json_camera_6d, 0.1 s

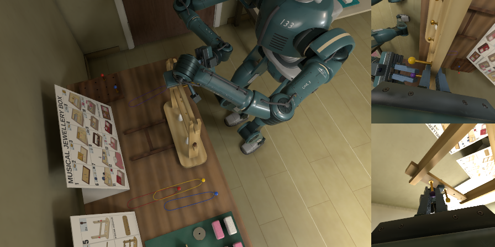R 8 -193 953, -71 48 -51, 21 84 50, 12. L -26 -149 929, -13 3 99, -95 27 -14, 14. Base. Camera 1097, -2 -44 -90
{"right": {"position": [0.008, -0.193, 0.953], "rotation": [-0.669, -0.246, 0.701, 0.211, 0.841, 0.497], "gripper": 0.012}, "left": {"position": [-0.026, -0.149, 0.929], "rotation": [0.270, 0.963, 0.006, -0.953, 0.268, -0.138], "gripper": 0.014}, "base": [0.000, 0.000, 0.000]}

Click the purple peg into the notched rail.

{"right": {"position": [0.004, -0.192, 0.953], "rotation": [-0.661, -0.255, 0.705, 0.203, 0.845, 0.496], "gripper": 0.026}, "left": {"position": [-0.026, -0.140, 0.943], "rotation": [0.273, 0.962, -0.006, -0.956, 0.270, -0.116], "gripper": 0.000}, "base": [0.000, 0.000, 0.000]}
